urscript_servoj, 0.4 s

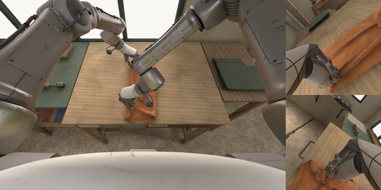R joints 100 25 -116 110 -136 15 -125, 408 72 866, 0 0 -100, 7 100 0, 0, tips 17 42 136, 28 54 136, 6 54 136, -12 52 131. L joints 93 17 -139 43 -163 -52 -102, 718 75 843, 0 0 -100, 5 100 0, 0, tips 17 -44 134, 25 -50 134, 5 -53 136, -12 -52 132. Torso joints 763. Base. Head 0 59. Camera 125 1 1445, 51 0 -86, 0 -100 0
servoj([1.7441, 0.4328, -2.0226, 1.9234, -2.3721, 0.2622, -2.1771]) # right
rq_move(255) # right
set_thumb([0.017, 0.042, 0.136]) # right
set_index([0.028, 0.054, 0.136]) # right
set_middle([0.006, 0.054, 0.136]) # right
set_ring([-0.012, 0.052, 0.131]) # right
servoj([1.6194, 0.3045, -2.4235, 0.7536, -2.8483, -0.9009, -1.7757]) # left
rq_move(255) # left
set_thumb([0.017, -0.044, 0.134]) # left
set_index([0.025, -0.050, 0.134]) # left
set_middle([0.005, -0.053, 0.136]) # left
set_ring([-0.012, -0.052, 0.132]) # left
set_torso([0.763])
set_base([0.000, 0.000, 0.0000])
set_head([0.0012, 1.0283])

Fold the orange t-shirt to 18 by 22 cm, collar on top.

servoj([1.6779, 0.4915, -2.0338, 1.9497, -2.4313, 0.2709, -2.2051]) # right
set_thumb([0.021, 0.077, 0.120]) # right
set_index([0.020, 0.037, 0.128]) # right
set_middle([0.005, 0.045, 0.131]) # right
servoj([1.6044, 0.2797, -2.4190, 0.7280, -2.8520, -0.8956, -1.7652]) # left
set_thumb([0.021, -0.073, 0.121]) # left
set_index([0.020, -0.036, 0.127]) # left
set_middle([0.006, -0.043, 0.130]) # left
set_ring([-0.012, -0.052, 0.131]) # left
